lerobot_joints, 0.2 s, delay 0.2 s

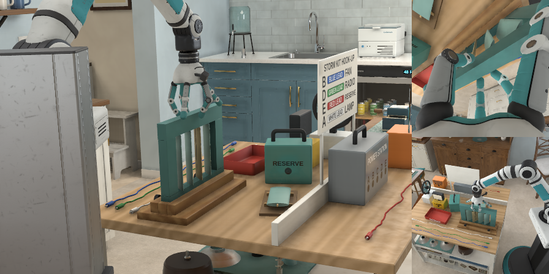R joints 26 35 94 0 52 -94, 576 -257 271, 0 -1 -100, 39 92 -1, 45, tips 0 -31 147, 112 -36 130, 18 25 146, -18 25 146, -111 -36 130. Torso joints 867. Base. Camera -1334 -474 620, 97 9 -21, 8 -100 -4
{"j1.pos": 26.4, "j2.pos": 34.6, "j3.pos": 93.6, "j4.pos": -0.4, "j5.pos": 51.7, "j6.pos": -93.5, "grip.pos": 29, "thumb_x.pos": 0.0, "thumb_y.pos": -30.9, "thumb_z.pos": 146.8, "index_x.pos": 111.5, "index_y.pos": -36.2, "index_z.pos": 130.5, "middle_x.pos": 18.1, "middle_y.pos": 24.6, "middle_z.pos": 146.2, "ring_x.pos": -18.0, "ring_y.pos": 24.7, "ring_z.pos": 146.2, "little_x.pos": -111.5, "little_y.pos": -36.2, "little_z.pos": 130.5, "t1.pos": 867.4, "forward.pos": 0.0, "left.pos": 0.0, "turn_left.pos": 0.0}

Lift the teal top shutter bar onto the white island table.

{"j1.pos": 26.5, "j2.pos": 36.0, "j3.pos": 94.1, "j4.pos": -0.4, "j5.pos": 49.6, "j6.pos": -93.6, "grip.pos": 29, "thumb_x.pos": 0.0, "thumb_y.pos": -31.6, "thumb_z.pos": 146.5, "index_x.pos": 112.9, "index_y.pos": -36.6, "index_z.pos": 129.5, "middle_x.pos": 18.0, "middle_y.pos": 25.0, "middle_z.pos": 146.1, "ring_x.pos": -17.9, "ring_y.pos": 25.0, "ring_z.pos": 146.1, "little_x.pos": -112.9, "little_y.pos": -36.6, "little_z.pos": 129.5, "t1.pos": 867.4, "forward.pos": 0.0, "left.pos": 0.0, "turn_left.pos": 0.0}
